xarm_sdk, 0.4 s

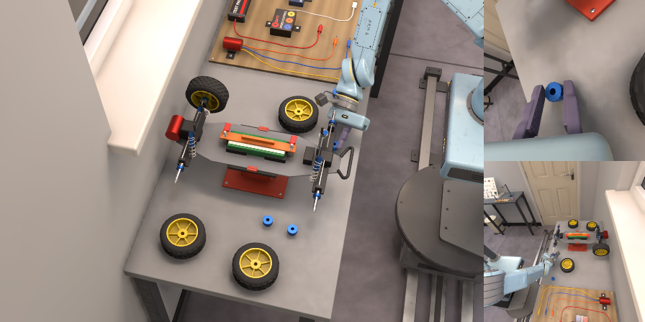R 485 227 23, 18 83 -53, 87 -38 -29, 26. Base. Camera 463 1164 1301, 15 -53 -83, -97 -25 -2
arm.set_servo_cartesian([484.7, 227.2, 23.4, -151.2, -52.4, 42.7])
arm.set_gripper_position(306)
base.move(0.0, 0.0, 0.0)

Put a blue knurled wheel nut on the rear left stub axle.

arm.set_servo_cartesian([473.5, 184.1, 23.6, -151.2, -52.4, 42.7])
arm.set_gripper_position(200)
base.move(0.0, 0.1, 0.0)
